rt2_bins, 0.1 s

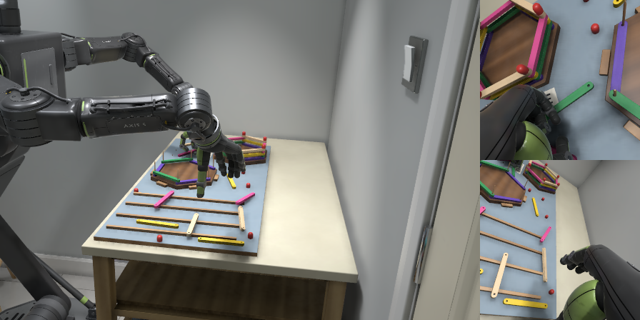R 619 -231 176, 2 7 -100, 33 94 7, 96, tips 15 -12 123, 21 106 124, 4 106 125, -13 107 122, -28 104 102. L 433 366 25, -35 -10 -93, -90 -22 37, 8, tips 17 -30 106, 18 -63 108, 7 -43 74, -10 -40 66, -21 -39 59. Base. Camera 760 -1135 557, -9 94 -34, 99 11 5

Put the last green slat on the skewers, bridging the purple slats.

0 128 128 128 128 128 128 0 128 128 128 128 128 128 128 128 128 128 128 128 128 128 128 129 128 130 128 126 128 232 128 128 128 128 128 128 128 128 128 128 128 128 128 128 128 128 128 128
